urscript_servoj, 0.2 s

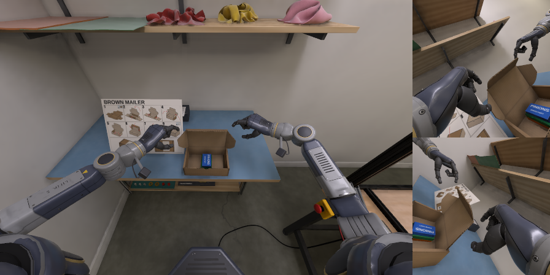R joints 59 53 -67 85 111 -51 -68, 575 -151 1009, 43 52 -74, 32 68 66, 37, tips 15 10 124, 15 83 125, 7 43 74, -10 40 66, -21 39 60. L joints 77 71 -104 114 -23 -3 92, 517 133 1025, 58 -47 -66, -54 38 -75, 38, tips 15 -10 124, 15 -83 125, 6 -44 74, -10 -41 65, -21 -40 59. Torso joints 566. Base. Head 0 45. Camera 114 0 1430, 71 0 -71, 0 -100 0
servoj([1.0287, 0.9171, -1.1613, 1.4856, 1.9401, -0.8959, -1.1813]) # right
rq_move(156) # right
set_thumb([0.015, 0.010, 0.124]) # right
set_index([0.015, 0.083, 0.125]) # right
set_middle([0.007, 0.043, 0.074]) # right
set_ring([-0.010, 0.040, 0.066]) # right
set_little([-0.021, 0.039, 0.060]) # right
servoj([1.3460, 1.2388, -1.8164, 1.9863, -0.3941, -0.0441, 1.5985]) # left
rq_move(154) # left
set_thumb([0.015, -0.010, 0.124]) # left
set_index([0.015, -0.083, 0.125]) # left
set_middle([0.006, -0.044, 0.074]) # left
set_ring([-0.010, -0.041, 0.065]) # left
set_little([-0.021, -0.040, 0.059]) # left
set_torso([0.566])
set_base([0.000, 0.000, 0.0000])
set_head([-0.0017, 0.7864])

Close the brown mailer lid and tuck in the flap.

rq_move(155) # right
set_index([0.016, 0.083, 0.125]) # right
set_middle([0.006, 0.043, 0.074]) # right
set_little([-0.021, 0.039, 0.059]) # right
servoj([1.2783, 1.2957, -1.7579, 1.8178, -0.3832, 0.1952, 1.5925]) # left
rq_move(155) # left
set_thumb([0.015, -0.011, 0.125]) # left
set_middle([0.006, -0.044, 0.073]) # left
set_ring([-0.010, -0.040, 0.065]) # left
set_base([0.000, 0.000, 0.0001])
set_head([-0.0037, 0.7859])
